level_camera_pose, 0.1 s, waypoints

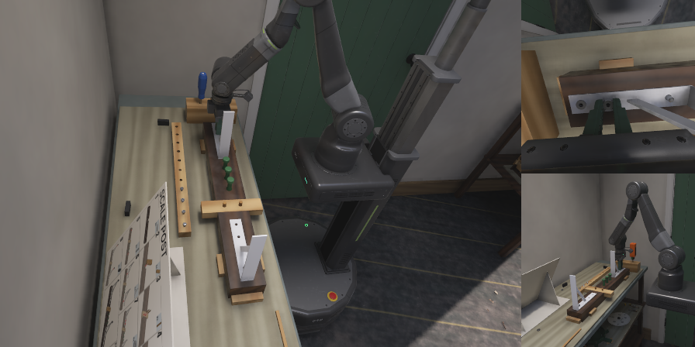R -15 787 1009, 0 100 0, 21 0 -98, 14. Base. Camera 871, 12 69 71, 99 -17 0
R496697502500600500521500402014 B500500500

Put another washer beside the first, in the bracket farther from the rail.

R496698502500600500520500402000
